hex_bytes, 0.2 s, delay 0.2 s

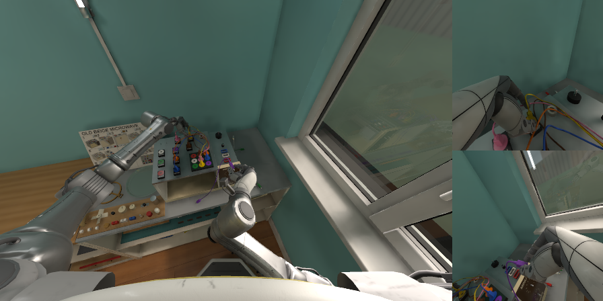R 31 496 341, -43 50 75, 87 0 50, 1, tips 16 38 135, 17 62 135, 7 48 69, -11 46 61. L -214 586 649, 48 88 2, 0 2 -100, 15, tips 15 -29 134, 16 -72 136, 7 -47 79, -11 -43 71. Base. Head 0 49. Camera 1636, 0 75 66, 100 0 0

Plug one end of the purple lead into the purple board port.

800800800800800800FFF8008008008008008008008008008008008008067FE7EE800800800DB3800800800800800800800800800800800800800800800800800
